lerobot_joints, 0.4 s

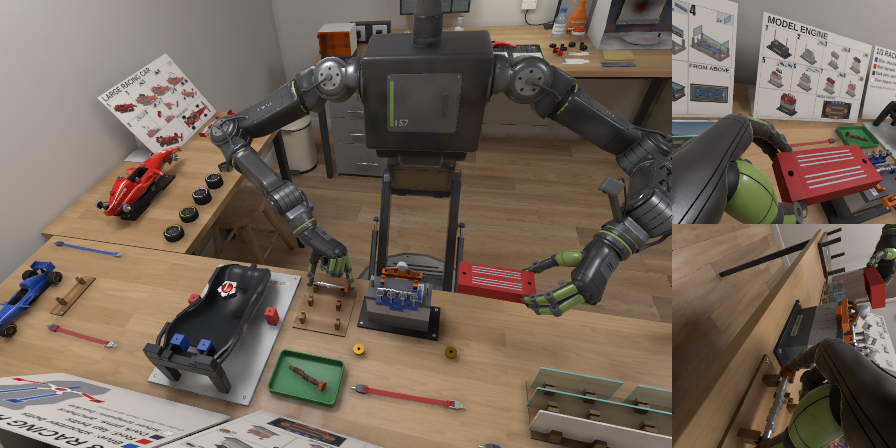R joints 32 66 -57 122 -114 33 128, 416 -179 41, 55 3 -84, 1 100 4, 59, tips 15 -3 125, 15 98 126, 6 43 64, -9 41 58, -21 40 52. L joints 17 60 -15 109 95 -48 32, 473 220 174, -4 -80 -59, -100 5 1, 50, tips 15 -14 124, 24 -79 125, 6 -79 125, -10 -43 56, -22 -42 51. Torso joints 412. Base. Camera 950 29 751, -70 -23 -68, -22 97 -10
{"right_j1.pos": 31.9, "right_j2.pos": 66.5, "right_j3.pos": -56.8, "right_j4.pos": 122.2, "right_j5.pos": -113.9, "right_j6.pos": 33.0, "right_j7.pos": 127.9, "right_grip.pos": 62, "right_thumb_x.pos": 14.9, "right_thumb_y.pos": -3.5, "right_thumb_z.pos": 124.8, "right_index_x.pos": 15.1, "right_index_y.pos": 98.2, "right_index_z.pos": 126.0, "right_middle_x.pos": 6.5, "right_middle_y.pos": 43.3, "right_middle_z.pos": 64.2, "right_ring_x.pos": -9.5, "right_ring_y.pos": 40.9, "right_ring_z.pos": 57.6, "right_little_x.pos": -21.2, "right_little_y.pos": 40.4, "right_little_z.pos": 52.2, "left_j1.pos": 17.4, "left_j2.pos": 60.5, "left_j3.pos": -15.0, "left_j4.pos": 108.9, "left_j5.pos": 94.9, "left_j6.pos": -48.0, "left_j7.pos": 32.1, "left_grip.pos": 52, "left_thumb_x.pos": 14.6, "left_thumb_y.pos": -14.1, "left_thumb_z.pos": 124.3, "left_index_x.pos": 24.1, "left_index_y.pos": -78.8, "left_index_z.pos": 125.2, "left_middle_x.pos": 6.5, "left_middle_y.pos": -78.9, "left_middle_z.pos": 125.1, "left_ring_x.pos": -10.3, "left_ring_y.pos": -42.9, "left_ring_z.pos": 55.7, "left_little_x.pos": -22.2, "left_little_y.pos": -42.2, "left_little_z.pos": 50.8, "t1.pos": 411.7, "forward.pos": 0.0, "left.pos": 0.0, "turn_left.pos": 0.0}

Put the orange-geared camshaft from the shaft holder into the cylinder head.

{"right_j1.pos": 37.6, "right_j2.pos": 66.9, "right_j3.pos": -52.4, "right_j4.pos": 127.5, "right_j5.pos": -110.9, "right_j6.pos": 41.6, "right_j7.pos": 133.3, "right_grip.pos": 47, "right_thumb_x.pos": 15.1, "right_thumb_y.pos": 7.5, "right_thumb_z.pos": 126.7, "right_index_x.pos": 15.4, "right_index_y.pos": 87.9, "right_index_z.pos": 127.9, "right_middle_x.pos": 6.5, "right_middle_y.pos": 44.4, "right_middle_z.pos": 63.4, "right_ring_x.pos": -10.0, "right_ring_y.pos": 41.5, "right_ring_z.pos": 57.0, "right_little_x.pos": -21.3, "right_little_y.pos": 41.7, "right_little_z.pos": 50.9, "left_j1.pos": 17.4, "left_j2.pos": 60.5, "left_j3.pos": -15.0, "left_j4.pos": 108.9, "left_j5.pos": 95.0, "left_j6.pos": -48.0, "left_j7.pos": 32.0, "left_grip.pos": 37, "left_thumb_x.pos": 17.8, "left_thumb_y.pos": -50.1, "left_thumb_z.pos": 114.4, "left_index_x.pos": 21.8, "left_index_y.pos": -59.2, "left_index_z.pos": 121.3, "left_middle_x.pos": 5.2, "left_middle_y.pos": -60.9, "left_middle_z.pos": 120.9, "left_ring_x.pos": -10.6, "left_ring_y.pos": -42.3, "left_ring_z.pos": 56.0, "left_little_x.pos": -21.8, "left_little_y.pos": -42.3, "left_little_z.pos": 50.9, "t1.pos": 411.7, "forward.pos": -0.2, "left.pos": 0.1, "turn_left.pos": 0.0}
